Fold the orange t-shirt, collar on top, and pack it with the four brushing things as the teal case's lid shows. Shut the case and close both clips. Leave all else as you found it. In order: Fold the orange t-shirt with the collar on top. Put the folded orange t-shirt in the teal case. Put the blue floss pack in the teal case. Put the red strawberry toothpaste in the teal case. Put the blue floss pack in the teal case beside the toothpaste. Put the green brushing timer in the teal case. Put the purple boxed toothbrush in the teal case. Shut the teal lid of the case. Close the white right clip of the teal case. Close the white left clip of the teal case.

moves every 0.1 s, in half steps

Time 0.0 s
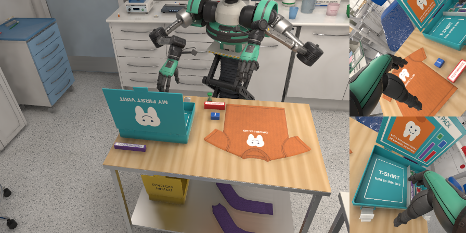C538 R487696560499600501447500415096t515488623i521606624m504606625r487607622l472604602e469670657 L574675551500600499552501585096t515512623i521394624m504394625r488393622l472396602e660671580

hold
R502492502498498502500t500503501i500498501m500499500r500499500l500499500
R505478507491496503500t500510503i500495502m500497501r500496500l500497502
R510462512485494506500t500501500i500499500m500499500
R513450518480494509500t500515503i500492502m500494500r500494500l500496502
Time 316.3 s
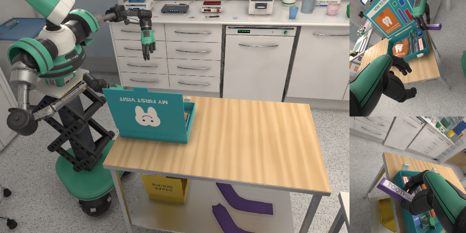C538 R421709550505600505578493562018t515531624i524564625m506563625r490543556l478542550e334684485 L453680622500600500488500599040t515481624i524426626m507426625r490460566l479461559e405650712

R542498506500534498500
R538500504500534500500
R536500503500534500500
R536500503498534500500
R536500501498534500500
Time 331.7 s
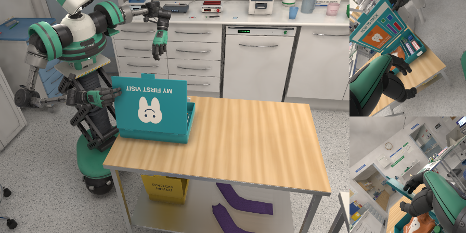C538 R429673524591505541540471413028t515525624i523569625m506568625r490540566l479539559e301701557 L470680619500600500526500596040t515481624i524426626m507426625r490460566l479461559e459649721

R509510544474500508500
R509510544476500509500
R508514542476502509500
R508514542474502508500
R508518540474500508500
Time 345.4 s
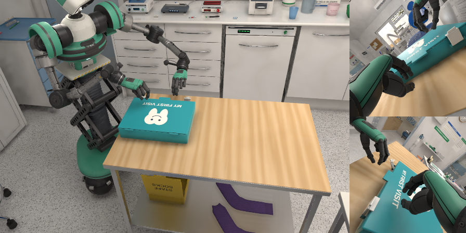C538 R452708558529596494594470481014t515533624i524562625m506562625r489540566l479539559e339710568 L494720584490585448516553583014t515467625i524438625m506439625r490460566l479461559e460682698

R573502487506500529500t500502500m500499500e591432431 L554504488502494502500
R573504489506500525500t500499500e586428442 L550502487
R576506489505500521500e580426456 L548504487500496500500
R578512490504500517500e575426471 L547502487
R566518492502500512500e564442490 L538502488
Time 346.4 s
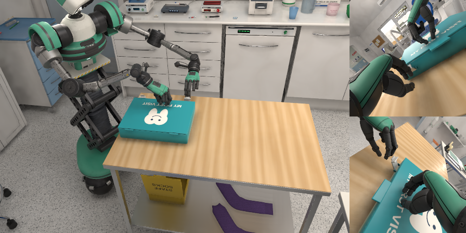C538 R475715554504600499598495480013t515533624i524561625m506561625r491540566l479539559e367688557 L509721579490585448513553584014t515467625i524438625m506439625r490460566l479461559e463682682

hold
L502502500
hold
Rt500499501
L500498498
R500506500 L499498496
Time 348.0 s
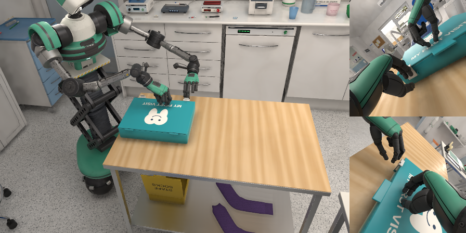C538 R475715554505600498598495480014t515533624i524561625m506561625r491540566l479539559e367688557 L508720572490584447513554583015t515467625i524438625m506436627r490460566l479461559e463682677

Rt502496501 L499498480m500501500
Rt501497501 L498494486m500501499
L498494486
Rt501497501 L498496486m500495501
Lm500493502
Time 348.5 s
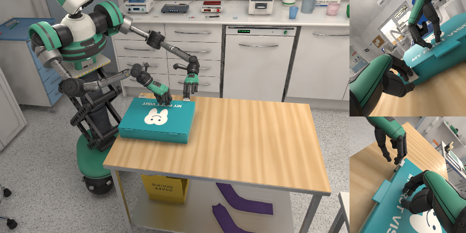C538 R475715554505600498598495481014t515532624i524561625m506561625r491540566l479539559e367688557 L508719569491585448513553584010t515467625i524438625m506445623r490460566l479461559e463682675

L500498490m500490503
L499498492m500489504
Lm500488504
Lm500487504
Lm501487504
R498508500 L499498496m501487504
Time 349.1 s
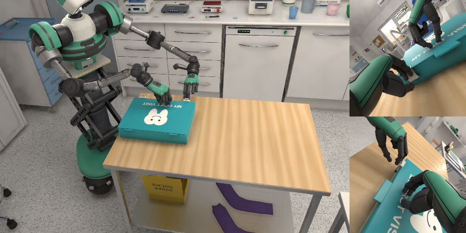C538 R475715554504600498598495481014t515532624i524561625m506561625r491540566l479539559e367688557 L508719569491585448513553584012t515467625i524438625m506441624r490460566l479461559e463682674

R498502500 L499496506m501488504
R498494500t502496500m500501500 L501494518t500501500m501487503e505492521
R498482500 L503490531e507490531
R498468500500500498500t500496500i500503501m500503501 L506484541t500503500i500498500m500492501
R492456501t499499500m500503501 L501474547t500503500i500497500m500503499
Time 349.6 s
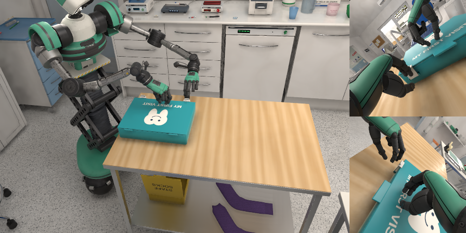C538 R475712553505600499598495480019t517528625i524562625m506562625r491540566l479539559e367687556 L509718574491585448513553584020t515468625i524438625m507428628r490460566l479461559e464680680

R486448500t499499500i500504500m500504500 L495460544t500503500i500497500m499506498
R476444498t499498500i500504500m500504500e491486478 L486448538t500505500i500495500m500504498
R470446497t499499500i500502500m500502500e485478465 L480444535t500503500i500497500m500502499
R464452497t499494500i500506500m500506500e479482464 L477446533t500507500i500493500m500495499
R462458496t500498500i500502500m500502500 L477452531t500502500i500498500m500499500
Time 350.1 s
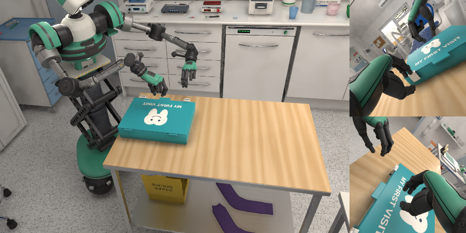C538 R469699553505600498598495480026t515526625i524567626m506568625r491540566l479539559e365683550 L505706584491585448513553584027t515474625i524432625m507432626r490460566l479461559e464676694

R458462496t500494500i500506500m500506500 L477460531t500507500i500494500m500494500
R454466495t500499500i500501500m500501500 L477464531t500502500i500499500m500499500
R448470496t500494500i500506500m500506500 L477466531t500507500i500493500m500493500
R442470493t500499500i500501500m500501500 L475468529t500501500i500499500m500499500
R440476493t500494500i500506500m500506500 L476472525t500506500i500494500m500494500
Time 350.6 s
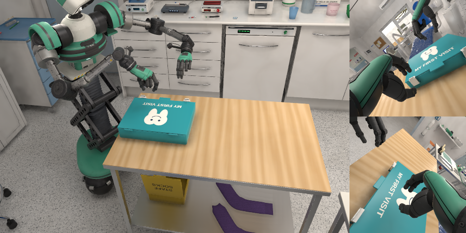C538 R459692552505600499598494480038t515521625i524573626m506573625r491540566l479539559e357684545 L500697591491585448513553584040t515480625i524426625m506426626r490460566l479461559e463671705

R440482493t500499500i500501500m500501500 L476478523t500501500i500499500m500499500
R450488494t500493500i500506500m500506500 L481484517t500507500i500493500m500493500
R462490494t500489500i500510500m500510500 L484490514t500511500i500490500m500490500
R478496497t500487500i500513500m500513500 Lt500512500i500488500m500488500
R492498499
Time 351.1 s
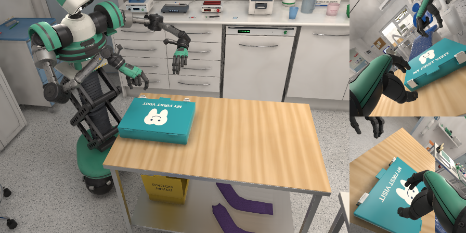C538 R446688551505600499598495480061t515509625i524585626m506585625r491540566l479539559e349686542 L495693596491585448514553584062t515492625i524414625m507414626r490460566l479461559e462667711

L500500500
hold
hold
hold
hold
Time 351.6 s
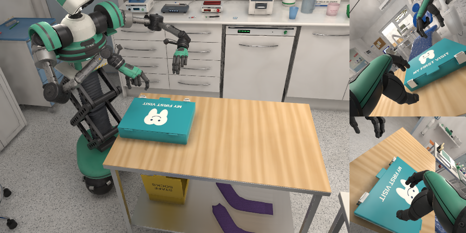C538 R446688551505600499598495480070t515504625i524589626m506589625r491540566l479539559e350686542 L495693596491585448514553584070t514496625i524411625m507411626r490460566l479461559e462667711

hold
hold
hold
hold
hold
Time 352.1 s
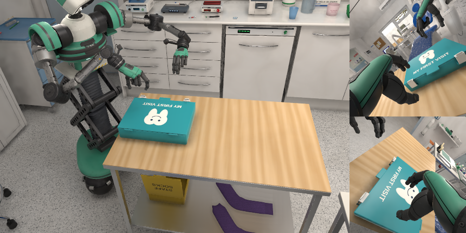C538 R446688551505600499598495480070t515504625i524589626m506589625r491540566l479539559e350685542 L495693596491585448514553584070t514496625i524411625m507411626r490460566l479461559e462667711

done
